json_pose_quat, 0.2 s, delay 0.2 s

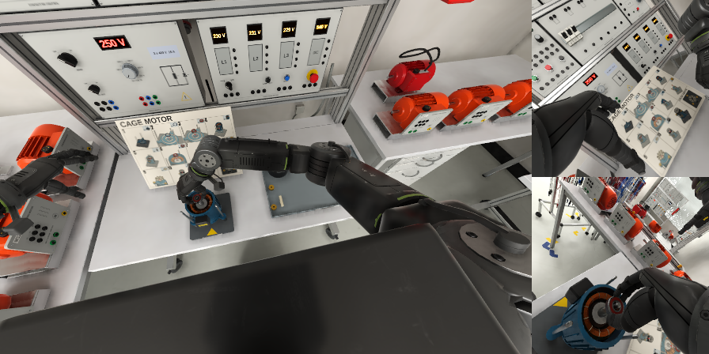R 390 162 187, 0 0 -100, -18 98 0, 26, tips 12 19 104, 20 57 105, 5 58 105, -8 36 47, -19 35 43. L 429 382 337, 38 -18 -91, -82 38 -42, 81, tips 13 10 103, 18 -89 104, 3 -90 105, -11 -90 102, -24 -88 86. Base. Camera 118 -11 720, 49 -10 -87, -20 -98 0
{"right": {"position": [0.390, 0.162, 0.187], "rotation": [0.002, 0.089, -0.996, -0.001], "gripper": 0.026, "thumb": [0.012, 0.019, 0.104], "index": [0.020, 0.057, 0.105], "middle": [0.005, 0.058, 0.105], "ring": [-0.008, 0.036, 0.047], "little": [-0.019, 0.035, 0.043]}, "left": {"position": [0.429, 0.382, 0.337], "rotation": [0.115, -0.526, 0.823, -0.181], "gripper": 0.081, "thumb": [0.013, 0.010, 0.103], "index": [0.018, -0.089, 0.104], "middle": [0.003, -0.090, 0.105], "ring": [-0.011, -0.090, 0.102], "little": [-0.024, -0.088, 0.086]}, "base": [0.000, 0.000, 0.000]}

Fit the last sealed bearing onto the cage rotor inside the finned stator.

{"right": {"position": [0.390, 0.161, 0.175], "gripper": 0.011, "thumb": [0.013, 0.032, 0.101], "index": [0.019, 0.052, 0.104], "middle": [0.005, 0.051, 0.103], "little": [-0.018, 0.035, 0.043]}}
